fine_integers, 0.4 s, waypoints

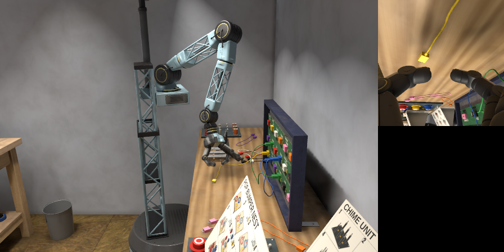R 258 -478 77, 7 -44 -90, 100 2 7, 30, tips 0 -28 158, 30 125 157, 0 26 160, -30 125 157. Base. Camera -142 -1966 753, 16 95 -28, 98 -18 -5
25804,-47787,7750,19365,19454,-3802,2999,0,-2779,15771,3034,12500,15676,0,2551,16009,-3034,12505,15671,0,0,0

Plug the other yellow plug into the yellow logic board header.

22852,-50322,3657,24000,14691,-4858,2973,0,-2765,15775,3034,12555,15627,0,2597,16003,-3034,12463,15618,7,0,1
